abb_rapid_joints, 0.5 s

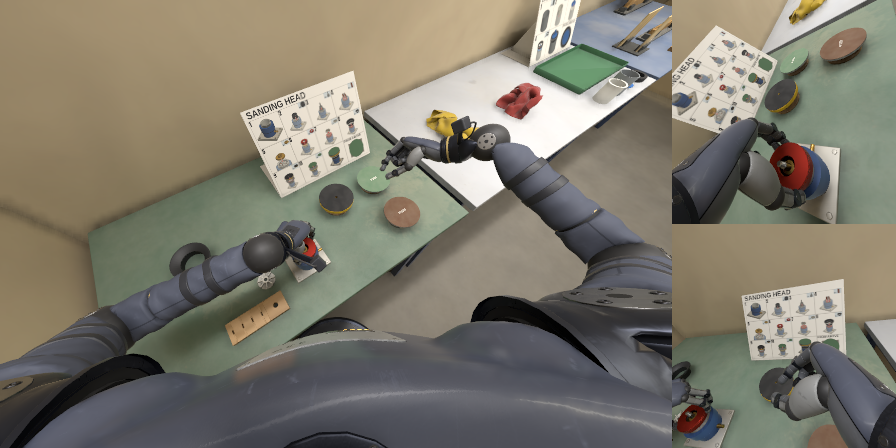R joints 22 58 -26 105 97 -51 18, 501 -202 242, -19 71 -68, 97 26 0, 5, tips 16 33 125, 16 62 125, 7 44 75, -10 40 66, -21 39 60. L joints 25 34 -66 127 10 -78 49, 379 44 100, 0 0 -100, -91 43 0, 63, tips 16 -4 125, 24 -82 125, 7 -82 125, -10 -43 56, -22 -41 51. Torso joints 855. Base. Camera 115 -9 689, 48 -7 -87, -14 -99 0
T_ROB_R: MoveAbsJ [22.4,58.1,-26.0,105.4,96.9,-50.7,17.9], vmax, fine, tool0;
T_ROB_R: g_MoveTo 5.1;
T_ROB_R: Set_thumb [15.6,32.5,124.7];
T_ROB_R: Set_index [15.6,61.5,125.4];
T_ROB_R: Set_middle [6.6,43.7,74.5];
T_ROB_R: Set_ring [-9.7,40.1,65.8];
T_ROB_R: Set_little [-21.3,39.4,59.7];
T_ROB_L: MoveAbsJ [25.4,33.9,-66.2,126.9,9.6,-78.3,49.5], vmax, fine, tool0;
T_ROB_L: g_MoveTo 62.7;
T_ROB_L: Set_thumb [15.9,-4.3,124.8];
T_ROB_L: Set_index [24.0,-81.9,125.5];
T_ROB_L: Set_middle [6.5,-82.0,125.3];
T_ROB_L: Set_ring [-10.3,-42.8,55.7];
T_ROB_L: Set_little [-21.8,-41.4,51.1];
Set_torso [855.4];
Set_base [0.0,0.0,0.0];

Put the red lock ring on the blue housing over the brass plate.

T_ROB_R: MoveAbsJ [22.4,58.1,-26.0,105.3,96.9,-50.7,17.8], vmax, fine, tool0;
T_ROB_R: g_MoveTo 5.2;
T_ROB_R: Set_thumb [15.6,32.3,124.8];
T_ROB_R: Set_index [15.7,61.6,125.9];
T_ROB_R: Set_middle [6.6,43.7,74.6];
T_ROB_R: Set_ring [-10.0,40.9,65.2];
T_ROB_R: Set_little [-21.1,39.4,59.8];
T_ROB_L: MoveAbsJ [24.5,34.0,-66.5,125.6,8.7,-76.7,49.5], vmax, fine, tool0;
T_ROB_L: g_MoveTo 48.0;
T_ROB_L: Set_thumb [17.1,-26.3,123.8];
T_ROB_L: Set_index [22.8,-70.6,124.5];
T_ROB_L: Set_middle [6.4,-70.9,123.3];
T_ROB_L: Set_ring [-10.6,-42.3,56.0];
T_ROB_L: Set_little [-21.4,-41.4,51.1];
Set_base [0.1,0.0,0.0];
